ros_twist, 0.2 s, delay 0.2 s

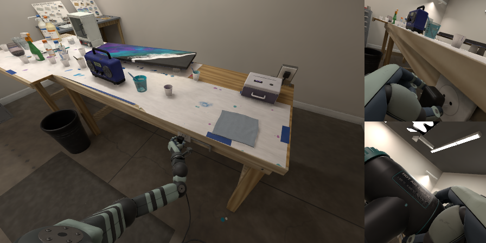R 272 -337 1102, 10 74 -66, 48 55 69, 59, tips 13 5 104, 19 82 106, 3 72 105, -12 68 104. L 625 196 781, 93 -17 -31, -21 -97 -11, 18, tips 12 -18 104, 12 -60 105, 5 -38 53, -9 -36 47. Base. Head 18 44. Camera 131 23 1425, 68 22 -70, 31 -95 0

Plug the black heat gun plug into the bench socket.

right_twist: {linear: {x: 0.000, y: 0.000, z: 0.000}, angular: {x: 0.00, y: 0.00, z: 0.00}}
right_gripper: {position: 0.044}
right_thumb: {thumb_x: 0.000, thumb_y: 0.000, thumb_z: 0.000}
right_index: {index_x: 0.000, index_y: 0.000, index_z: 0.000}
right_middle: {middle_x: 0.000, middle_y: 0.000, middle_z: 0.000}
right_ring: {ring_x: 0.000, ring_y: 0.000, ring_z: 0.000}
left_twist: {linear: {x: 0.023, y: -0.007, z: -0.001}, angular: {x: 0.00, y: 0.00, z: 0.00}}
left_gripper: {position: 0.004}
left_thumb: {thumb_x: 0.000, thumb_y: 0.000, thumb_z: 0.000}
left_index: {index_x: 0.000, index_y: 0.000, index_z: 0.000}
left_middle: {middle_x: 0.000, middle_y: 0.000, middle_z: 0.000}
left_ring: {ring_x: 0.000, ring_y: 0.000, ring_z: 0.000}
cmd_vel: {linear: {x: 0.000, y: 0.000}, angular: {z: 0.00}}
head: {pan: 0.00, tilt: 0.00}
